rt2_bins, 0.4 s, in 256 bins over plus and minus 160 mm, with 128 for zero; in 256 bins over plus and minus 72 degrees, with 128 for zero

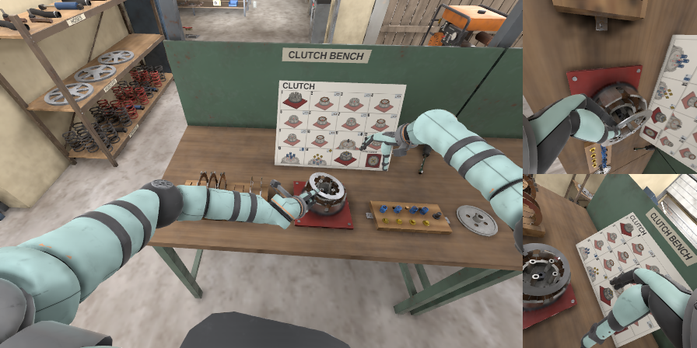R 643 -233 217, 0 0 -100, 83 56 0, 81, tips 13 -10 103, 18 89 104, 3 90 105. L 546 -77 126, 79 -62 7, -4 5 100, 0, tips 14 -36 105, 15 -45 105, 6 -38 52. Base. Head 11 47. Camera 75 14 703, 66 13 -74, 19 -98 0

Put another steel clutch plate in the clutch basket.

0 128 128 128 128 128 128 0 128 128 128 128 128 128 128 128 128 127 128 115 121 126 128 255 128 128 128 128 128 128 128 128 128 128 128 128 128 128
